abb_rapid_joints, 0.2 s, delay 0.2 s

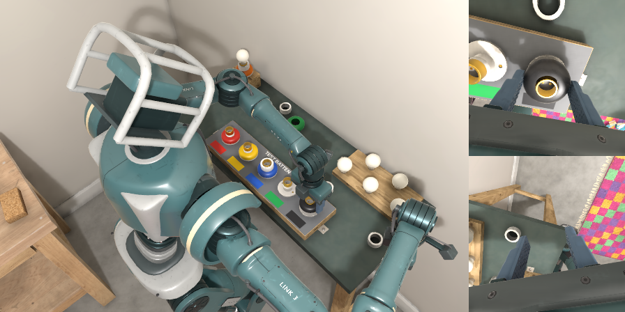R joints 79 93 -78 111 -89 91 -103, 345 -469 168, 0 0 -100, -86 -50 0, 51. L joints 83 -18 -101 72 -94 80 -88, 349 -184 68, 0 0 -100, 0 -100 0, 62. Torso joints 393. Base. Camera -130 -609 1195, 30 50 -81, 76 -64 -11
T_ROB_R: MoveAbsJ [78.8,93.2,-77.8,110.5,-89.2,90.8,-102.8], vmax, fine, tool0;
T_ROB_R: g_MoveTo 50.5;
T_ROB_L: MoveAbsJ [83.2,-18.4,-100.7,72.0,-93.7,79.7,-88.5], vmax, fine, tool0;
T_ROB_L: g_MoveTo 61.9;
Set_torso [393.0];
Set_base [0.0,0.0,0.0];

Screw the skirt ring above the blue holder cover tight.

T_ROB_L: MoveAbsJ [82.3,-18.6,-101.6,71.5,-94.3,78.9,-88.6], vmax, fine, tool0;
T_ROB_L: g_MoveTo 54.2;
Set_base [-0.2,0.0,0.0];
